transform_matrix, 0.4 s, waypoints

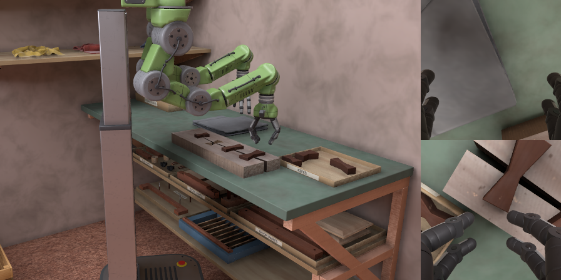R 448 -91 918, 0 0 -100, -90 44 0, 37, tips 18 -26 146, 18 27 147, -18 27 147, -18 -27 147. L 460 337 948, 0 0 -100, 0 -100 0, 126, tips 18 74 147, 18 -74 147, -18 -74 147, -18 74 147. Base. Camera -53 -1697 1425, 17 94 -29, 99 -17 1
right matrix: -0.439 -0.898 0.000 0.448 -0.898 0.439 -0.001 -0.091 0.001 0.000 -1.000 0.918; gripper: 0.037; thumb: 0.018 -0.026 0.146; index: 0.018 0.027 0.147; middle: -0.018 0.027 0.147; ring: -0.018 -0.027 0.147
left matrix: 1.000 0.000 -0.001 0.460 0.000 -1.000 0.000 0.337 -0.001 0.000 -1.000 0.948; gripper: 0.126; thumb: 0.018 0.074 0.147; index: 0.018 -0.074 0.147; middle: -0.018 -0.074 0.147; ring: -0.018 0.074 0.147
base: 0.000 0.000 0.000

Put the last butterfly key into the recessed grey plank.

right matrix: -0.019 -1.000 0.003 0.518 -1.000 0.019 0.002 -0.121 -0.002 -0.003 -1.000 0.917; thumb: 0.018 -0.027 0.146; middle: -0.018 0.026 0.147
left matrix: 1.000 0.000 0.000 0.460 0.000 -1.000 0.001 0.337 0.000 -0.001 -1.000 0.948
